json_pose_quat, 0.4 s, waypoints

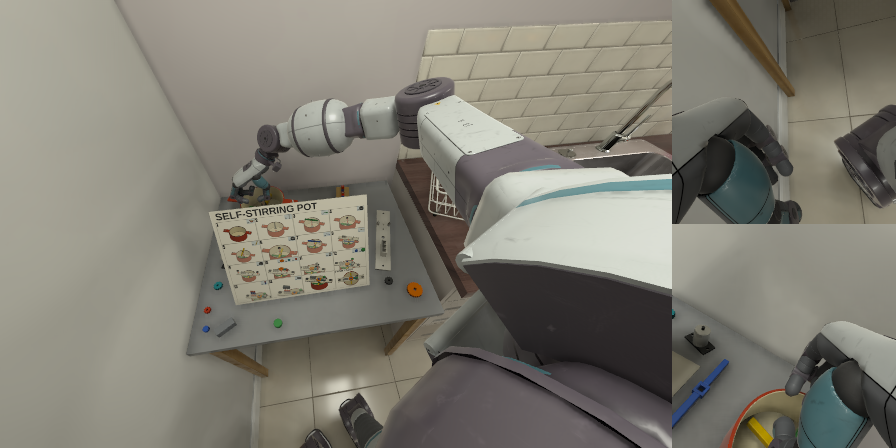R 768 -155 917, -6 5 -100, 44 90 2, 15, tips 24 34 133, 26 83 135, 9 55 93. L 78 221 561, -45 -1 -89, -89 0 45, 30, tips 21 -33 153, 30 -83 154, 6 -83 155. Base. Head -36 51. Camera 104 -44 1532, 51 -37 -78, -59 -81 0
{"right": {"position": [0.768, -0.155, 0.917], "rotation": [0.037, -0.224, -0.974, -0.019], "gripper": 0.015, "thumb": [0.024, 0.034, 0.133], "index": [0.026, 0.083, 0.135], "middle": [0.009, 0.055, 0.093]}, "left": {"position": [0.078, 0.221, 0.561], "rotation": [0.166, 0.690, -0.686, -0.161], "gripper": 0.030, "thumb": [0.021, -0.033, 0.153], "index": [0.030, -0.083, 0.154], "middle": [0.006, -0.083, 0.155]}, "base": [0.000, 0.000, 0.000], "head": [-0.628, 0.891]}

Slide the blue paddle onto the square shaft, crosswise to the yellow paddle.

{"right": {"position": [0.739, -0.120, 0.914], "rotation": [0.044, 0.026, -0.998, -0.025], "gripper": 0.014, "thumb": [0.024, 0.033, 0.133]}, "left": {"index": [0.030, -0.084, 0.155]}}
